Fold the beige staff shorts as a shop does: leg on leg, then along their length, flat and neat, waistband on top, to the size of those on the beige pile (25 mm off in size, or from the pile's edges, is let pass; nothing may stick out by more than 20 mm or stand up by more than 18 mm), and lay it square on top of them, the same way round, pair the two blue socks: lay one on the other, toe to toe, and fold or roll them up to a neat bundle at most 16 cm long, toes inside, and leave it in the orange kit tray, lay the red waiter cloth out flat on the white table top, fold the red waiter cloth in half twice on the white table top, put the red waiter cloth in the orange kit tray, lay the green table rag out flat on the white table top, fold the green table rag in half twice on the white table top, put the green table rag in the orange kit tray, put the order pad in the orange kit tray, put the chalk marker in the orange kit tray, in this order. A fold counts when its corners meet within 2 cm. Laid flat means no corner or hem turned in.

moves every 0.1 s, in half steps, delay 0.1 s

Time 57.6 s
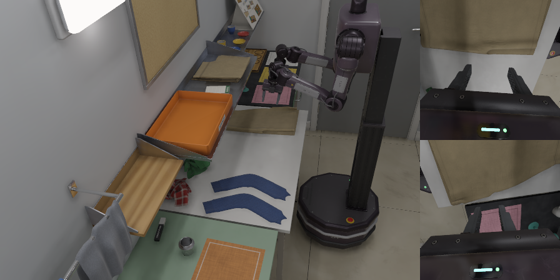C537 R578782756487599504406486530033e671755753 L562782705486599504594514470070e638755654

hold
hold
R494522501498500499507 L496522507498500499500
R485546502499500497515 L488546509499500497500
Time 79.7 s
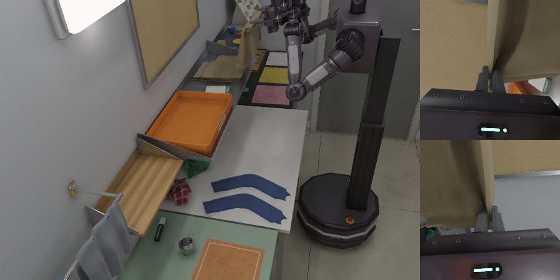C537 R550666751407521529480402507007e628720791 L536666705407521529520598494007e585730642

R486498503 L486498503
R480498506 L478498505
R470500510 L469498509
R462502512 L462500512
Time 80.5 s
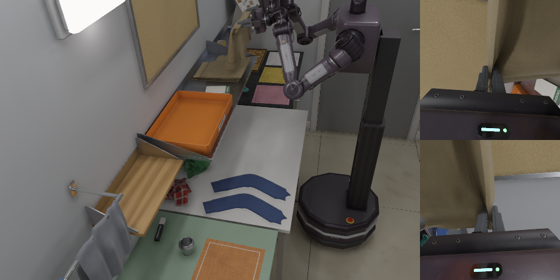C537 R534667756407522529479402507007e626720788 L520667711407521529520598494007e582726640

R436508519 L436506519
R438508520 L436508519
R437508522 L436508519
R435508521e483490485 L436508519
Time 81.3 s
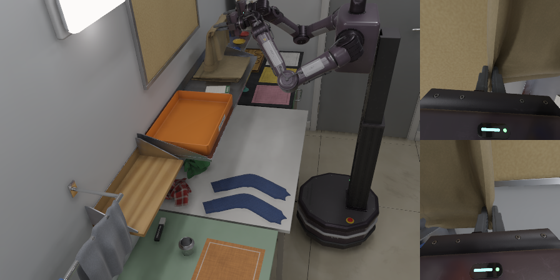C537 R503672766407522529479402507007e620716783 L489672720407521529520598494007e574713637

R440510521 L441510520
R445510517 L445510517
R453508515 L453508515
R461506514 L459506512
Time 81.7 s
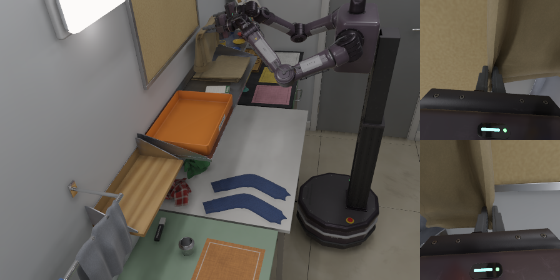C537 R489676770407522529479402507007e615711779 L475675724407521529520598494007e572707641

R472504511 L470504510
R479504508 L480504506
R487500506 L488500504
R495500504 L493498503
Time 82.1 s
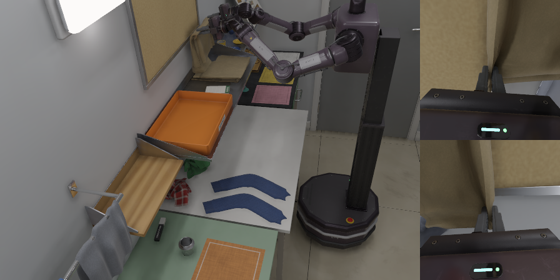C537 R482677772407522529480402507007e612708777 L468677727407521529520598494007e571704645

hold
R503496499
hold
hold
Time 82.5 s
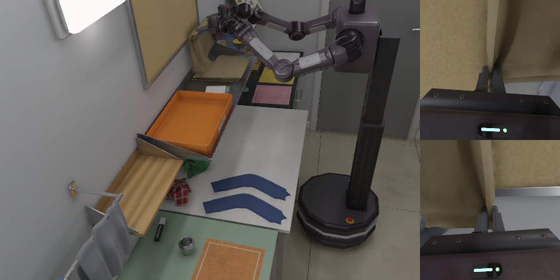C537 R481677773407521529480402507007e612707777 L467677727407521529520598494007e570703646

hold
hold
R506498501
L506496499
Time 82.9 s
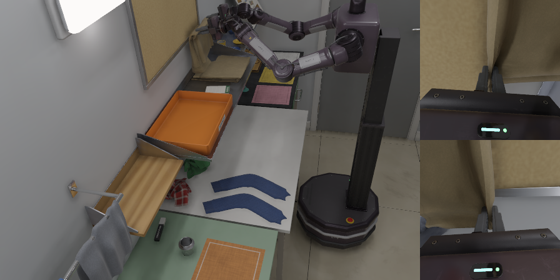C537 R481677773407521529480402507007e612707776 L467677727407521529520598494007e570703646

R507496500
hold
hold
hold
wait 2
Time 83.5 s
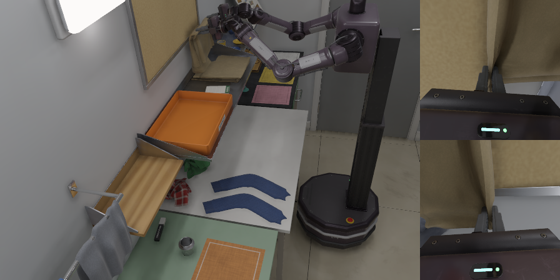C537 R482677773407521529480402507007e612707777 L467677727407521529520598494007e570703646

R504498500
hold
hold
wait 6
R504486500 L504486500
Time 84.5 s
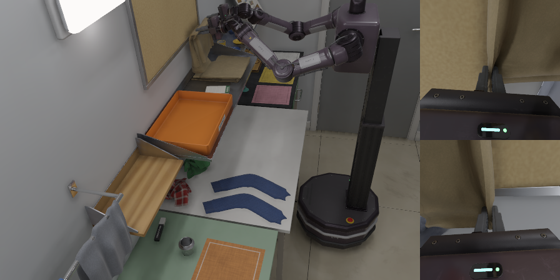C537 R482677773407521529480402507007e612707777 L467677727407521529520598494007e570703646

R502474501 L503474499
R502468501 L503468499
R503472499 L503472499
R502482501 L500482500
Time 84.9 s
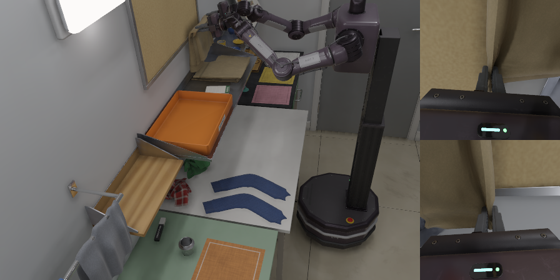C537 R481673773407521529480402506007e611705776 L467673727407521529520598494007e570701647

R499494502 L497492501
R496500502 L496498502
R496500502 L497500501
R498498503 L497498501
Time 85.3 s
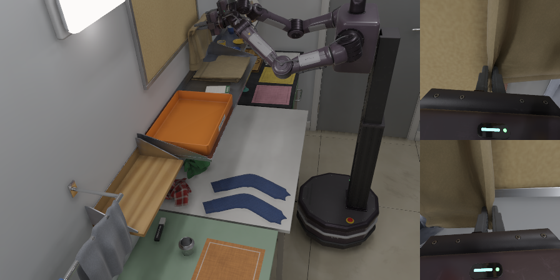C537 R480672773407521529480402507007e610703775 L466671728407521529520598494007e570700648

R499498502 L497498501
R502502501 L500504500
R504508500 L504510498
R504512500 L506512499
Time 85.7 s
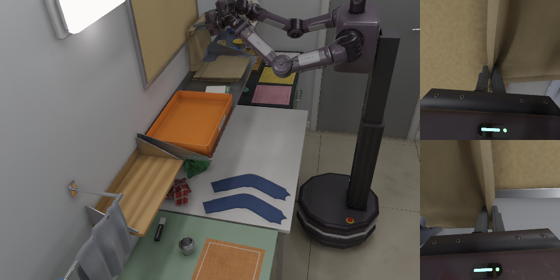C537 R479672774407521529480402507007e609703775 L464672728407521529520598494007e570699649

R504512500 L506510499
hold
R504500500
hold
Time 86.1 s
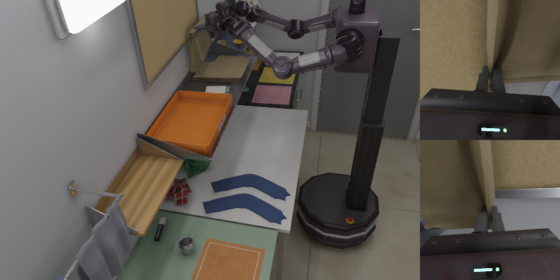C537 R479675774407521529480402507007e610704775 L464675728407521529520598494007e570700648

hold
hold
L503498499
hold
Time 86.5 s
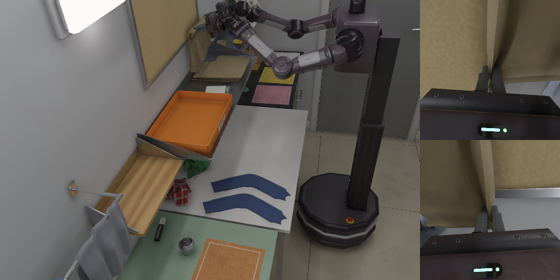C537 R479675774407521529480402507007e610704775 L465675728407521529520598494007e570700648

hold
hold
hold
hold
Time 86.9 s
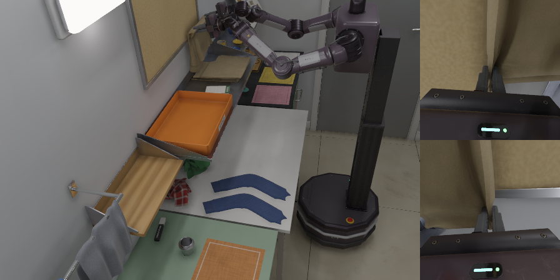C537 R479675774407521529480402507007e610704775 L464675728407521529520598494007e570700648

hold
hold
hold
hold
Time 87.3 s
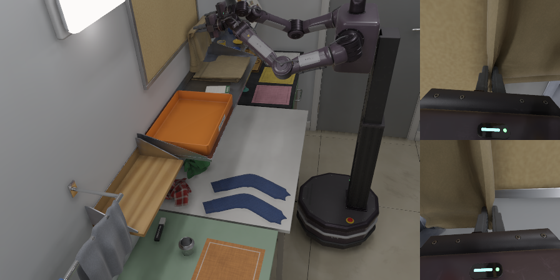C537 R479675774407521529480402507007e610704775 L464675728407521529520598494007e570700648

hold
R506504499 L507502497
R508510498 L509510496
R508512498 L509514496
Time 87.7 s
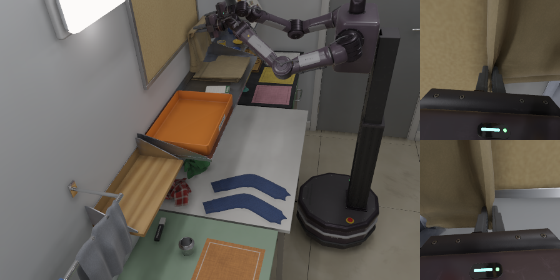C537 R479675774407521529480402507007e610704775 L465675728407521529520598494007e570701648

R509512496 L509514496
R515518495 L513518494
R522524495 L519522493
R525526494 L523526493
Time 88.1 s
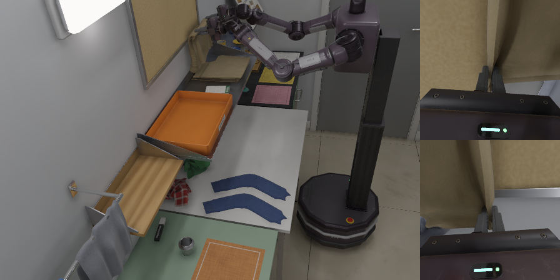C537 R480679773407521529480402507007e612707776 L466679727407521529520598494007e571703646

R525526494 L525524494
R523522493 L523524493
R522520495 L521520492
R522520495 L521520492
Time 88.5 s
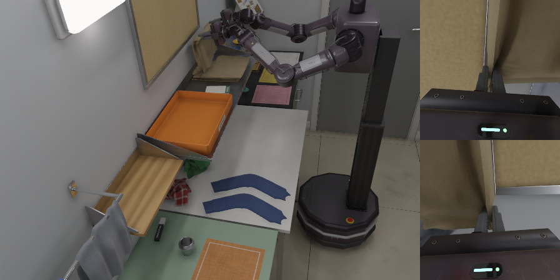C537 R485685771407521529480402507007e615712779 L471685726407520529520598494007e572708642

R520522494 L520520494
R522520495 L522520495
R522520495 L523520493
R525522494 L526522492
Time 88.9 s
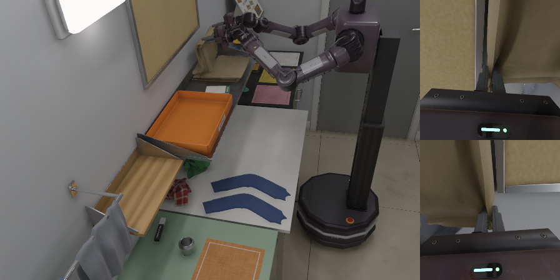C537 R489690770407521529480402506007e619716781 L474690725407521529520598494007e574711638

R529524492e515522502 L529522492
R531524491 L530522490
R530522493 L530524490
R529522492 L530522490
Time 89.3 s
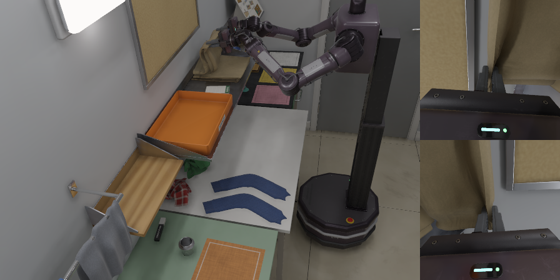C537 R494696768407521529480402507007e623721783 L480695723407521529520598494007e576715633

R529524492 L529522492
R528524494 L524522491
R525520494 L524520491
R523518493 L524518491
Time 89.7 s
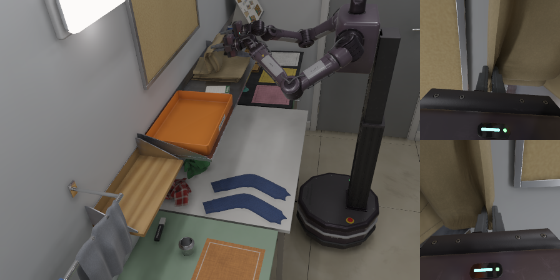C537 R500701767407521529480402507007e627724786 L486701721407521529520598494007e578717628

R523518493 L526520492
R526520492 L524520491
R523518493 L523516493
R515508495 L514510497
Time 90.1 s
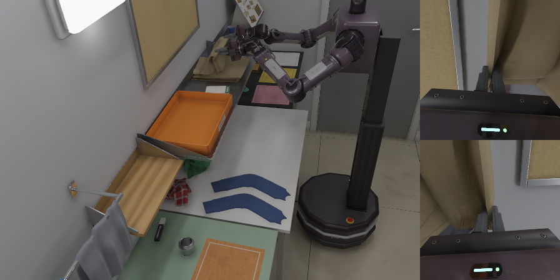C537 R505706765407521529480402507007e631726788 L490706719407520529520598494007e579718624

hold
hold
R502500501 L503498499
hold
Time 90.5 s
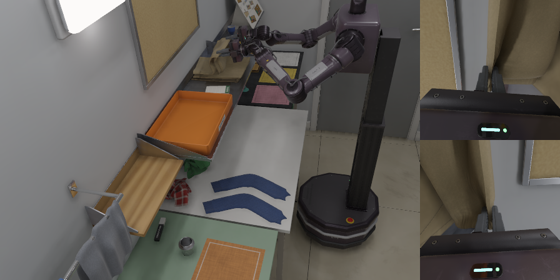C537 R506707765407521529480402506007e632726789 L492707719407520529520598494007e580718623

hold
hold
hold
R515510495 L515510495
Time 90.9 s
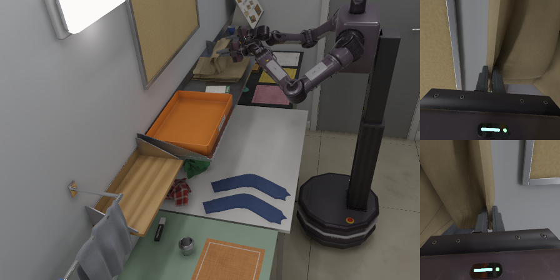C537 R506707765407521529480402507007e632726789 L492707719407520529520598494007e580718623

R528522494 L527522491
R533526492 L532524489
R532522489 L532522489
R532526489 L531526491
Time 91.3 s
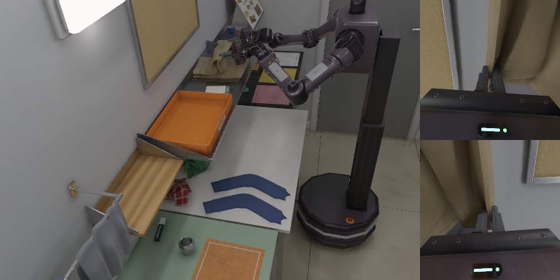C537 R511711764407521529480402507007e635727791 L496711718407520529520598494007e581719620

R531528491 L530528490
R529526492 L529526492
R529524492 L529524492
R529524492 L530524490
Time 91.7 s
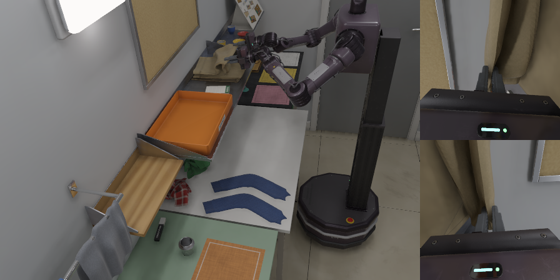C537 R517717761407521529480402506007e639728794 L502717716407520529520598494007e583719616

R529524492 L530524490
R529524492 L529524492
R529526492 L529524492
R527524491 L527522491
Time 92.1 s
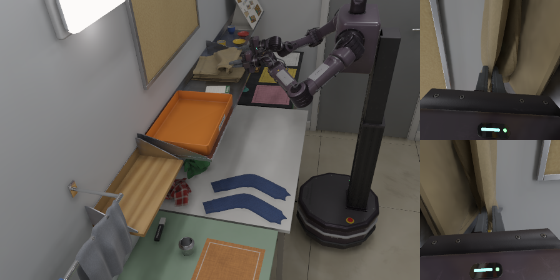C537 R523723760407521529480402506007e642728796 L509723714407520529520598494007e584718613

R524522491 L524522491
R523520493 L523522493
R523520493 L523520493
R518514494 L518516494
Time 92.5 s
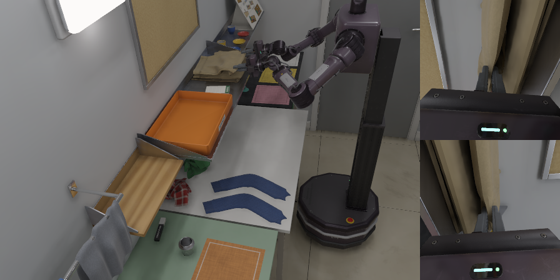C537 R528728758407521529480402506007e644729797 L514728712407520529519598494007e584718611

R511510497 L511510497
R508506498 L508508498
R506506499 L508506498
R506502499 L506504499
